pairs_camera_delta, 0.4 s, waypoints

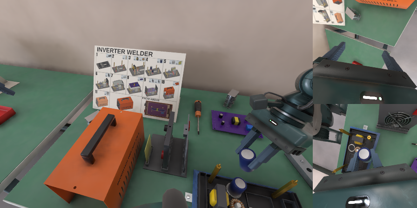R 226 131 360, -39 82 42, -25 -53 81, 33. L -377 23 328, 6 41 91, -26 89 -38, 110. Base. Head 6 41. Camera 1298, 0 -76 -65

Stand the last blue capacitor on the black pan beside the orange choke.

R: position x=-10 y=+99 z=-39 rotation rx=-3.4 ry=-28.7 rz=-4.5 grip=-33 | L: position x=+0 y=+0 z=+0 rotation rx=-0.4 ry=+0.0 rz=+0.0
